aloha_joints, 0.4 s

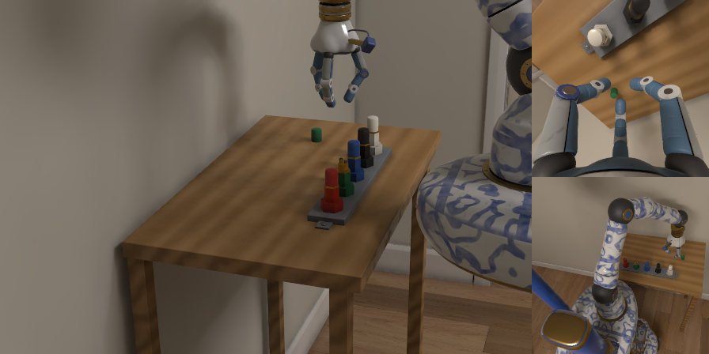R joints 9 32 -31 101 20 52 -78, 453 -249 116, 0 0 -100, 88 48 0, 33, tips 0 -25 146, 21 12 147, -21 13 147. Torso joints 511. Base. Camera -12 1306 625, 34 -86 -38, -93 -35 -3
[0.157, 0.564, -0.539, 1.766, 0.355, 0.914, -1.353, 0.23, 0.000, -0.025, 0.146, 0.021, 0.012, 0.147, -0.021, 0.013, 0.147, 0.511, 0.000, 0.000, 0.000]

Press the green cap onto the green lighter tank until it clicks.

[0.271, 0.808, -0.495, 1.483, 0.436, 0.956, -1.394, 0.23, 0.000, -0.025, 0.146, 0.021, 0.012, 0.147, -0.021, 0.013, 0.147, 0.510, 0.000, 0.000, 0.000]
